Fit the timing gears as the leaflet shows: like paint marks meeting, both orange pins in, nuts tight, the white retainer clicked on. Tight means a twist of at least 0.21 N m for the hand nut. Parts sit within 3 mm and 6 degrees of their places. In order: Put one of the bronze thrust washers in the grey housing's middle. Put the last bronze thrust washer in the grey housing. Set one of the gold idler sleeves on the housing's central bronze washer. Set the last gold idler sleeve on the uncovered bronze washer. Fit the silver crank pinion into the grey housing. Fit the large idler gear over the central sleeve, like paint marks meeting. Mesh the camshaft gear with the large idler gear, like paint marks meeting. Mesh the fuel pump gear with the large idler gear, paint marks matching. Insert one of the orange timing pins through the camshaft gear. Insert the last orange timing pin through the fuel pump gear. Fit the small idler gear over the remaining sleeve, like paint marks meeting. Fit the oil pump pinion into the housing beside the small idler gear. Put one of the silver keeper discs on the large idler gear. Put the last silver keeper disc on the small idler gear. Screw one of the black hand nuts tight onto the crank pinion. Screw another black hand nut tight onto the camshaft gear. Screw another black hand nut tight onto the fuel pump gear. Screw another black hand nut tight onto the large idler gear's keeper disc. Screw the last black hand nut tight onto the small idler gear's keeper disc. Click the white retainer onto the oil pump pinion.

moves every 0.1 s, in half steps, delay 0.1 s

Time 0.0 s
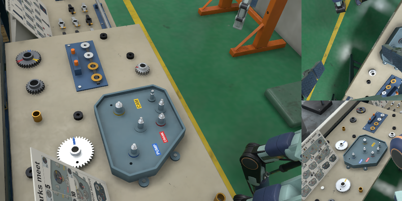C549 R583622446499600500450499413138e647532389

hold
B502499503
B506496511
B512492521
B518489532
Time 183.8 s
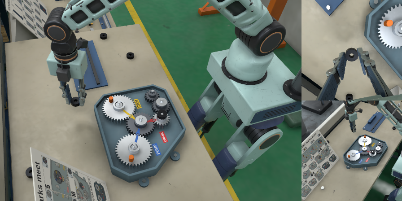C549 R453678404500600500599500488031e527562401

R574470506500470500500e558446515
R589484506500466500500e561446519
R593494509500464500500e558450522
R593498509500464497500e557456523
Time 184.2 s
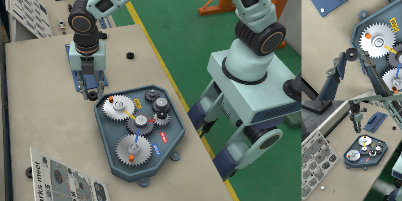C549 R470672405499600500599501511031e539551404

R589500506500466497500e553464521
R568510505499474498500
R542518504499484498500
R518516501
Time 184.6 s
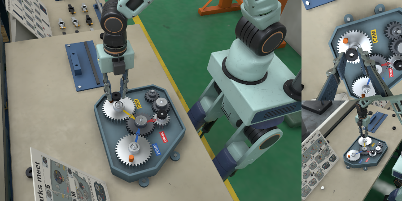C549 R487674406499600499594501533031e550543408

R504506499502498499500
hold
hold
R500508500
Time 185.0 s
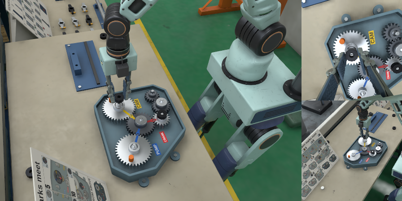C549 R488675406500600500594500535031e550543408

R499518498503500500500
R499520498
R500516500
R501512502
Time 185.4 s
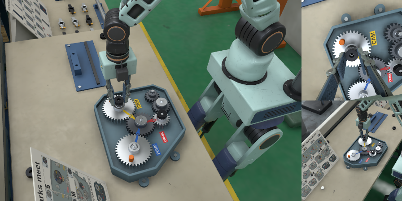C549 R488679406500600501594500535031e548544407

R498512501
hold
hold
R500502500500516500500
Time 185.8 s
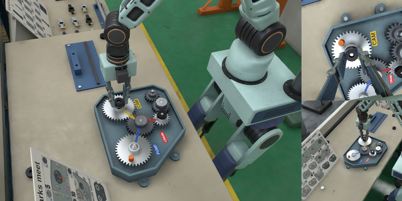C549 R488680406500600501594500535031e546545407

R500500500500538500500
R500500500500566503500
R498500501500590503500
R500500503500604503500e507506465
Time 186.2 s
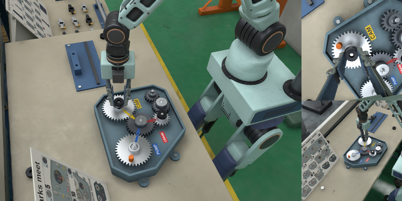C549 R488680406500600501600500498031e547546405

R501500502500606503500
R501500502502604503500
R501500502502604503500
R501500502502604503500
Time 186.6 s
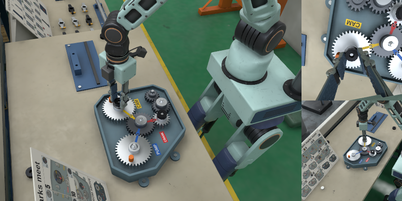C549 R488680406500600501568500427031e548547398

R501500502502602503500
R501500502501604502500e510516456
R501500502501604502500
R501500502501604502500
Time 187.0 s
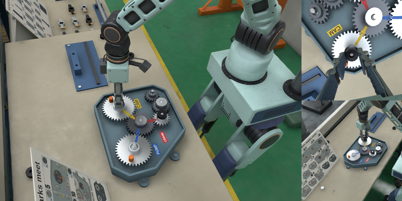C549 R488681406500600500496500400031e549550390

R501500502501602502500
R501500502501604502500
R501498502501604502500e509526451
R500498500501604502500
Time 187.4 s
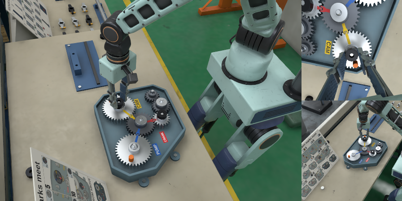C549 R488681406500600500426500433031e550553382

R500498500502604503500
R500498500502604503500
R500498500501604502500
R500498500500604503500e506536458
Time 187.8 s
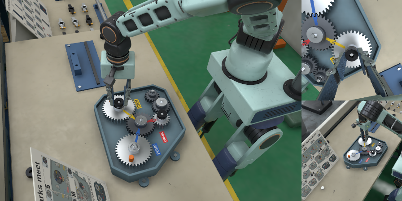C549 R488681406500600501400500505031e552560372

R498498501501602504500
R498498501502602503500
R498498501502604503500
R498498501502604503500e510538466
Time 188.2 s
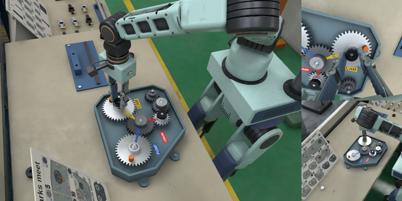C549 R488681406500600500433500575031e552568364

R498498501502596503500
R498498501502560503500
R498498501502520503515
R498498501502502503509
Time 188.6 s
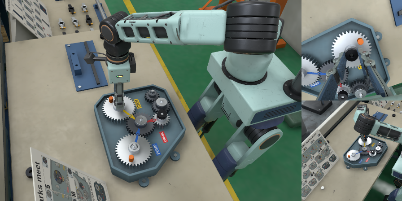C549 R488681406500600500483500599031e553574359

hold
hold
R501502502502498499500
R501496502502484499500
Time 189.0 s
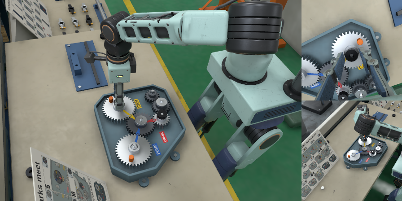C549 R488680406499600501483499599040e553574359

R500492500500464500500
R502494499499434498500e502476516
R500498500500408497500
R498500501502398499500
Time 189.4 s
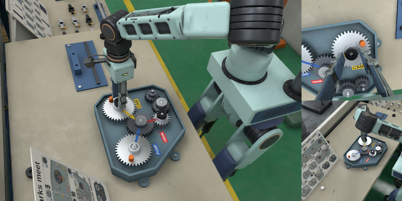C549 R488679406500600501448499586040e554571361

R500500500500394497500e498464534
R502500499500394497500
R502500499499394498500
R501500502499396498500e496468538
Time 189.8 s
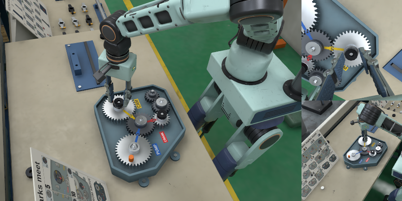C549 R488680406500600501403499522040e553563368

R500498500500394497500
R499500498502394499500
R500500500500396500500
R501500502500396497500e494476539
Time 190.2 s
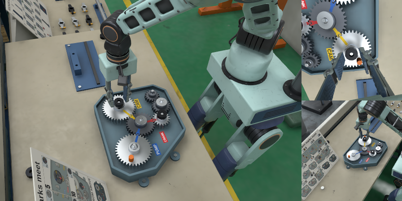C549 R488680406499600501416500445040e552556377

R500500500500396497500
R499500498500396497500
R500498500499396498500e494482536
R500498500499396498500
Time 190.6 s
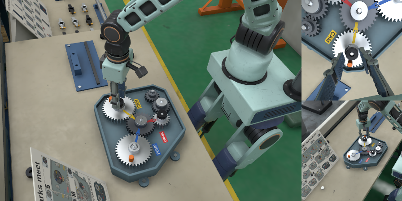C549 R488679406499600501481501402040e551551387

R500500500502396499500
R500500500502396499500
R502500499500396497500
R500500500500396497500
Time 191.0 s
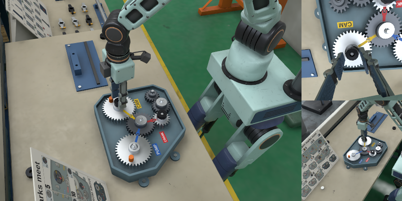C549 R488679406499600501557502418040e550548395

R500500500499396498500e493492528
R500500500499396498500
R502500499500396497500
R500500500500396497500
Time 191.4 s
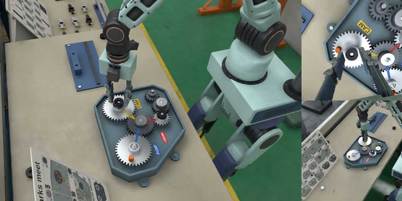C549 R488679406499600501599501484040e548546402

R500500500500394500500
R500500500500396500500
R500500500499396498500e495498524
R499500498500396497500
